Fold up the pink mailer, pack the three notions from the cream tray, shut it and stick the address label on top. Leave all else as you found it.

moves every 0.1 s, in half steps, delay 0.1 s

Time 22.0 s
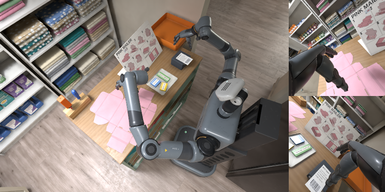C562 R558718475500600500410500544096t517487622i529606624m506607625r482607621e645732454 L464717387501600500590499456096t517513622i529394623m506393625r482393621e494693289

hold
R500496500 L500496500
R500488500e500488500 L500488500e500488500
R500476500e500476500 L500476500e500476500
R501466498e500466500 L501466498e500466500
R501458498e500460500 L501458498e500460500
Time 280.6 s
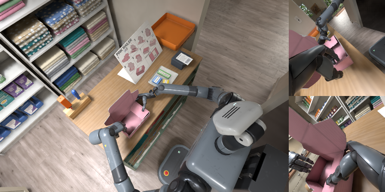C562 R472760374455521413414517548096t517492622i529606623m506607624r482607621e599732379 L449756325500600501435500424034t517478624i526427626m506429624r485428621e474726234

Rt494504500 Li500501500
hold
Lm500495502
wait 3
Li500501500
Lm500494502
Ri500502499 Li500501499
hold
Li500502499
Li500501500
Lm500494502
Ri500504498
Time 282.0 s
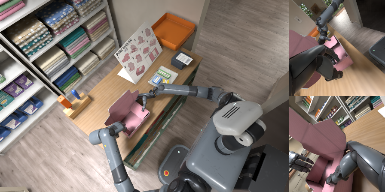C562 R472760374455521413414517548096t518492622i529605624m506607624r482607621e599732379 L449756325500600501435500424033t517478624i526428624m506428624r485428621e474726234

hold
hold
Li500500501
Ri500504498
Lm500493502
Ri501505498
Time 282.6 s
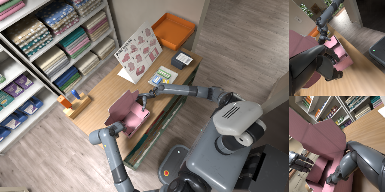C562 R472760374455521413414517548096t518492622i529605624m506607624r482607621e599732379 L449756325500600501435501424033t517478624i526429625m506428625r485428621e474725234

L499518502
L499524502
R497512501 L499528502i500499500
Rt493500499 L498532499
Rt494503500i500502499 L496536498
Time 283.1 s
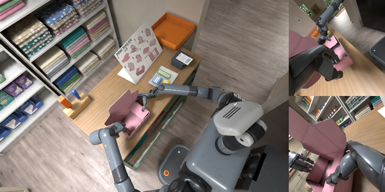C562 R472760374455521413414517548096t518493623i529608623m506607624r482607621e599732379 L449757325500600502435501424033t517478624i526430625m506428624r485428621e474726234

Rt493500499i500501499 L496534498i500497500
Rt494501500 L495524498i500497501
Rt493500499 L495516496i500496501m500492504
L495514496
Li500497501
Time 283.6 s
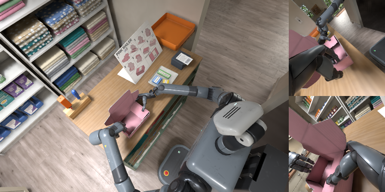C562 R472760374455521413414517548096t518492622i529605624m506607624r482607621e599732379 L449757325500600502435502424033t517478624i526429624m506427624r485428621e474726234

Ri500503499 Lm500494504
R501508503 L498516499
R505496509501502503500
R509482515498504504500t494501500i500501500 Li500501499m500495503
R511472520498506504500i500499500e523490508 Li500502499
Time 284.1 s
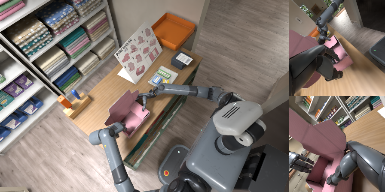C562 R472759374455521413414517548096t515492622i529607623m506607624r482607621e600732379 L449756325500600502435501424035t517478624i526426625m506427625r485428621e474726234

R516468527498506504500t499500500e526486512
R530468544502504501500
R544472559505502498500t504497500
R552476570509500495500t505495500i500499501
R556480571507500494500t504495500
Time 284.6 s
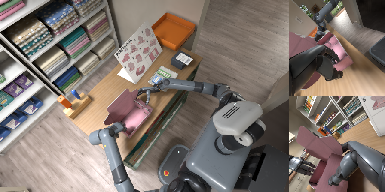C562 R480751384451521415416515552096t513492622i529606623m506607624r482607621e608727383 L449756325500600502435501424034t517478624i526428624m506427625r485428621e474726234

R555478573509500495500i500500501 Lm500495503
R549482566509498495500
R528490541
R507498514
hold
